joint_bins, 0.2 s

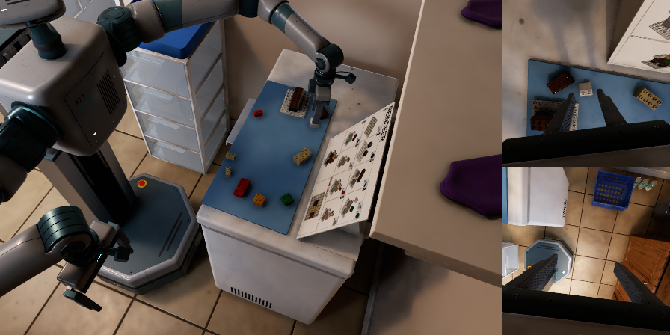R joints 131 78 -112 132 -72 98 -127, 393 -407 1083, 0 0 -100, 0 -100 0, 128. L joints 93 46 -103 76 94 -80 46, 699 390 915, 0 0 -100, 28 -96 0, 50. Torso joints 701. Base. Camera 768 -540 1927, -17 52 -84, 94 34 1

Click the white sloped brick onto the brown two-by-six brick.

128 128 128 128 128 128 128 255 125 127 128 126 127 130 127 100 128 128 128 128
